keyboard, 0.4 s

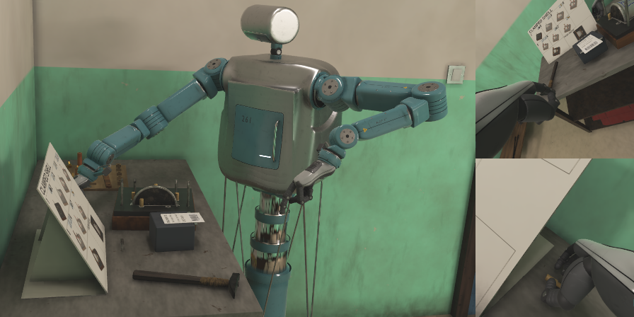R -467 681 1722, 9 97 -23, -93 0 -38, 12, tips 18 28 106, 18 66 107, 7 44 74. L 211 547 1555, 0 100 0, 83 0 55, 0, tips 33 -78 95, 29 -110 121, 5 -40 64. Base. Camera 1535, 2 26 97, 100 -6 0

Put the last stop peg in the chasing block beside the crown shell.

R> d1 f8
